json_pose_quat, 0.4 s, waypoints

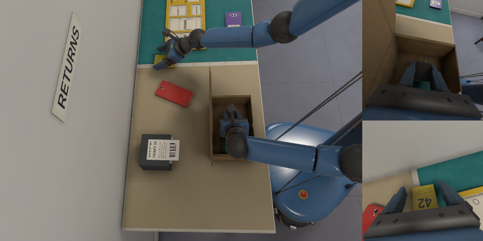R 648 -507 32, 74 -26 -62, -34 -94 -1, 84. L 431 -158 50, -19 -72 -67, -97 25 0, 38. Base. Camera 632 231 1038, -1 -39 -92, -97 23 -8
{"right": {"position": [0.648, -0.507, 0.032], "rotation": [0.073, 0.885, -0.157, 0.432], "gripper": 0.084}, "left": {"position": [0.431, -0.158, 0.050], "rotation": [0.323, 0.560, -0.721, 0.250], "gripper": 0.038}, "base": [0.000, 0.000, 0.000]}

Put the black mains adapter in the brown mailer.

{"right": {"position": [0.655, -0.509, 0.021], "rotation": [0.073, 0.885, -0.157, 0.431], "gripper": 0.079}, "left": {"position": [0.430, -0.157, 0.035], "gripper": 0.051}}
